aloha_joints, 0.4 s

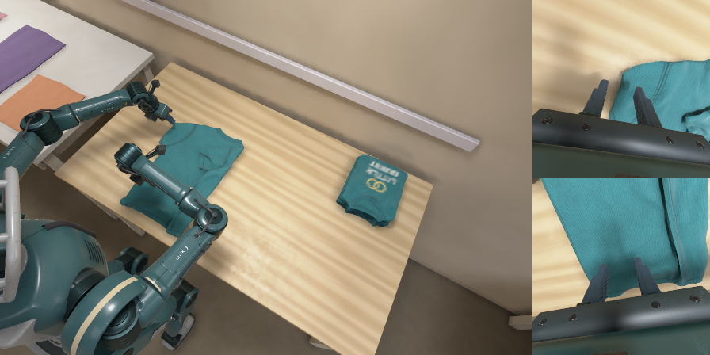R joints 71 6 -77 97 -114 100 87, 406 56 896, 11 4 -99, -4 -100 -4, 40. L joints 79 26 -84 56 -105 70 36, 662 208 862, 29 -5 -96, 8 -99 8, 40. Torso joints 363. Base. Camera 170 -491 1844, 42 20 -89, 49 -87 3
[1.380, 0.462, -1.458, 0.981, -1.832, 1.215, 0.627, 0.37, 1.242, 0.111, -1.339, 1.692, -1.990, 1.749, 1.525, 0.36, 0.363, 0.000, 0.000, 0.000]

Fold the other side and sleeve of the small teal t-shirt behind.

[1.365, 0.461, -1.468, 0.977, -1.848, 1.185, 0.593, 0.37, 1.246, -0.067, -1.448, 1.608, -1.946, 1.734, 1.659, 0.36, 0.364, 0.000, 0.000, 0.000]
